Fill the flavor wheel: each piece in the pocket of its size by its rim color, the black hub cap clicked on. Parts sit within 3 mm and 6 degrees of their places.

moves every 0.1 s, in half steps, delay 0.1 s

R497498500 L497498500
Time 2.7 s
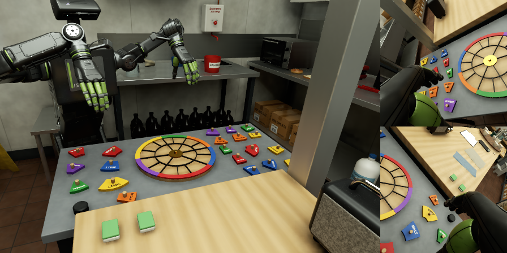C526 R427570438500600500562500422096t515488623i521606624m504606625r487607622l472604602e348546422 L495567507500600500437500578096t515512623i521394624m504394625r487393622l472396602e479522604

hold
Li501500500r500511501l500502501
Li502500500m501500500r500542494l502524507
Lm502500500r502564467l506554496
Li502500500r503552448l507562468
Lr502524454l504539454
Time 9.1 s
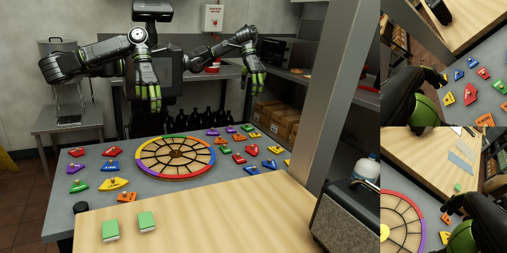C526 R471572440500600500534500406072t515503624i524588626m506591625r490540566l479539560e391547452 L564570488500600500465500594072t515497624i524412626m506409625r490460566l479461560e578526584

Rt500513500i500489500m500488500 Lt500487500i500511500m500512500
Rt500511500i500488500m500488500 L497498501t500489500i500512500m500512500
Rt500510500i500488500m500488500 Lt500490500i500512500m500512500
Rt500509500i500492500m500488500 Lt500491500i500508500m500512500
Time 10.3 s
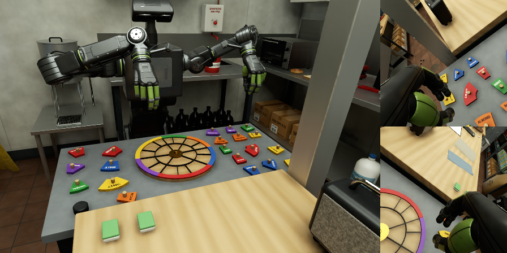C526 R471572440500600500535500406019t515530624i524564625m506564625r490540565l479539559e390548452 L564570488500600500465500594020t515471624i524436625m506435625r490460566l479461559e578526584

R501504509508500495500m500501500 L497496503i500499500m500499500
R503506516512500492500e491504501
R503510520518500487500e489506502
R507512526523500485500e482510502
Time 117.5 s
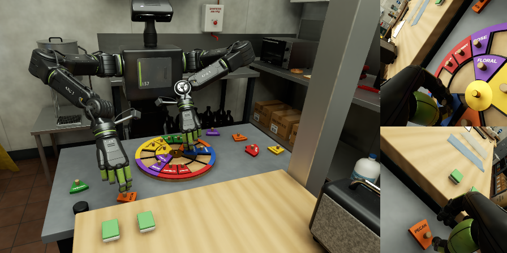C526 R456614389503600495551495414028t515525624i524568625m506568625r490541566l478539560e382544454 L504617450518598494490507599003t515464624i524448625m506444625r489458556l478458551e556538508

hold
R502516507t500502500i500498500m500498500 L499498502501512498500
R503532510t500504500i500495500m500495500 L497498503501524498500
R503538510t500504500i500495500 L497500503503524499500
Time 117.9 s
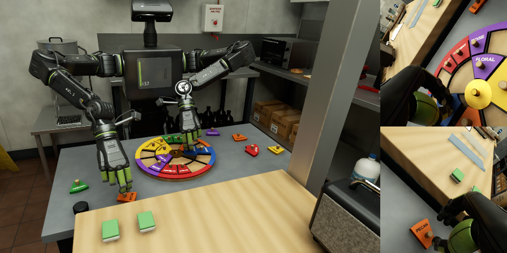C526 R456617389503600495551495414026t515526624i524568625m506567625r490540566l478539560e382544454 L504617450518598494496507600003t515464624i524448625m506444625r489458556l478458551e557538509

R502534507t500504500i500495500m500495500 L499504504503516499500
R500526504t500504500i500495500m500495500 L499506502
R501514503i500495500m500495500 L499508502500502500500
R501504503t500504500i500495500m500495500 L495504502
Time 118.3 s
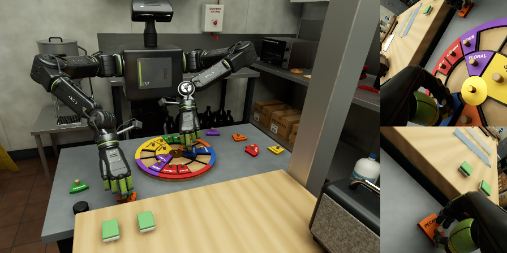C526 R456624390503600495551495414013t515532624i524560626m506560625r490540566l478539560e383549453 L504619450518598493507506600003t515464624i524448625m506444625r489458556l478458551e559539510

Rt500504500i500494500m500495500 L492500504i499503499
Rt500504500i500494500m500495500 L492498504
Rt500504500i500494500m500495500 L493500502499500502500
Rt500501500i499498500 L499502502500500513500
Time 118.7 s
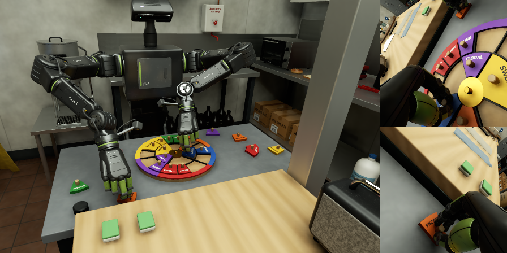C526 R456624390503600495551495414006t515534625i524556626m506555626r490540566l478539560e383549453 L502619451518598493507506600003t515464624i524447625m506444625r489458556l478458551e558539509

Rt500505498i499497498m500498498r500500499l500500499 L507506503501500526500e533520525
Rt501510497i498495498m500497498r500500497l501500497 L509508504501500526500e534518528
Rt501509497i499496498m500498498 L509508504502500518500
Rr500500497 L503504503501500509500
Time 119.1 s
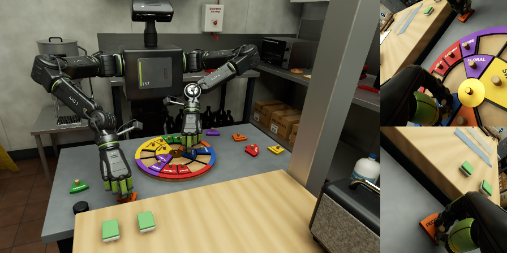C526 R456624390503600495551495414004t515535624i524555626m506554625r490540564l479539558e383549453 L503621450503600493506507600003t515464624i524448625m506444625r489458556l478458551e563542513

Ri499495498r500500497l501500497
hold
Rt501507498r500500497
Rr500500497l500500498
hold
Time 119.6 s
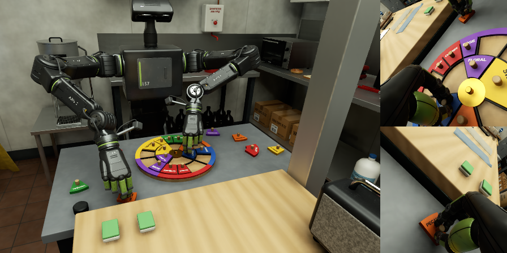C526 R456624390503600495551495414004t515536624i524555626m506554625r490540561l479539555e383549453 L504621451501600493505506600003t515464624i524448625m506444625r489458556l478458551e565543515

R501496503
R503496503r500501498l500501499
hold
hold
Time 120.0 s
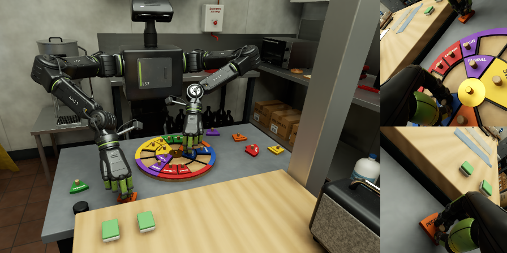C526 R456624390503600495551495414004t515536624i524555626m506554625r490540558l479539553e383549453 L504621451501600493505506600003t515464624i524448625m506444625r489458556l478458551e565543515

Rr499501499l500501499
hold
L499500502t500495498i500502499m500503499
Lt501500500i500501500m500501500
R499490502 L499498502t500502500i500498500m500498500
R499476502 Lt500504500i500495500m500496500
R505464510500498500500e501480503 L499492504t500510500i501484501m500489500r500501502l500501502
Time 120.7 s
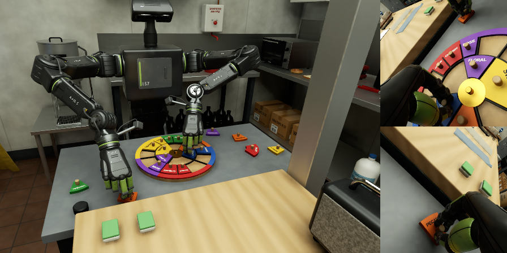C526 R456623390503600495551494414004t515536624i524555626m506554625r490542557l478541552e383548454 L504621450501600494506506600006t515465624i524447625m506442625r489458556l478458551e565543515

R513458522500496500500e500474504 L501484503t500513500i500484500m500487500r501503503l500502504
R529458541500492500500e503476503 L501474503t500507500i499489500m500492500r500502506l500501503
R548460565502486501500e507476503 L501464503t500502500i499497499m500498500r500501504l501502503
R560470585501482503500e515478501 L509466504500504500500r500500503l501502503
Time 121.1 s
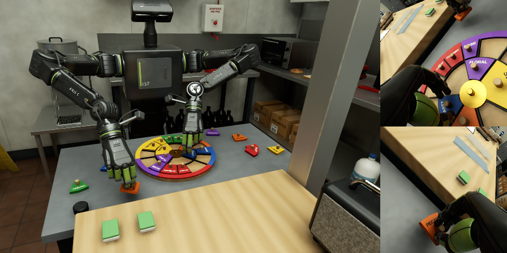C526 R461614396503600496555495417004t515536624i524555626m506554625r490542557l478541552e383542455 L503617451501600494506506600030t515476624i524431625m506430625r490460561l478460555e565540516

R567484594500480500500e522484498 L523478507500510500500t500499500r500500502
R570496597500478500500e527490495 L548490514500520500500r500500502l501500502
R571500595500478500500e534492494 L578496519502532501500r500500502
R564500586500480500500e536492494 L590500523502536501500r500500502l500500501
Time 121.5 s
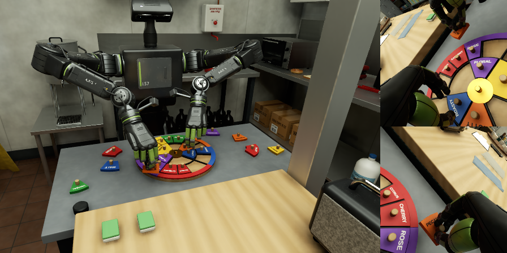C526 R476612416503600496568495426004t515536624i524555626m506554625r490542557l478541552e389539454 L511613452500600494517506598028t515475624i524432625m506432625r490460563l479462558e572537527

R552498571500484500500 L580498520499532502500r500500502l500500501e526480561
R541498560500486500500 L568498517500528500500l500500501
R537498555500488500500 L563496513501528498500l500499501e522506544
R537500555502488501500 L565498514501528498500e534546551
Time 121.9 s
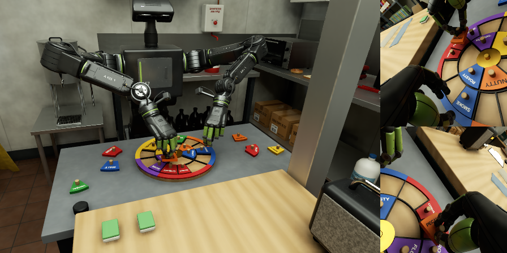C526 R486612430504600496575495434004t515536624i524555626m506554625r490542557l478541552e394538453 L526613456498600494537506593028t515475624i524432625m506432625r490460565l479462559e577534537

R540498558502486501500 L566500516500530500500e536568552
R541498560501486498500 L568498519500532500500e530576545
R547498567501484498500 L580498521500536500500e522574538
R555498581500482500500 L596498523502542501500e513552528
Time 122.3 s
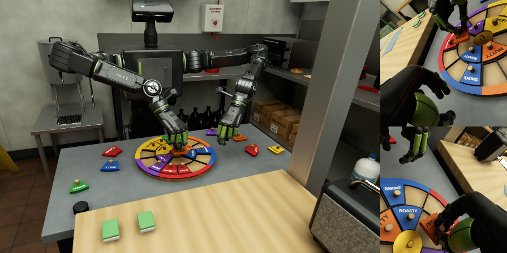C526 R495612442504600497581495442004t515536624i524555626m506554625r490542557l478541552e402537453 L541613459498600495556506583028t515475624i524432625m506432625r490460566l478461559e584547548

R561498587500482500500 L604498524502546501500
R562500585500482500500 L602496524500546500500
R547502569502484494500 L578498519498536499500
R528506545507488488500 L545500511498522499500
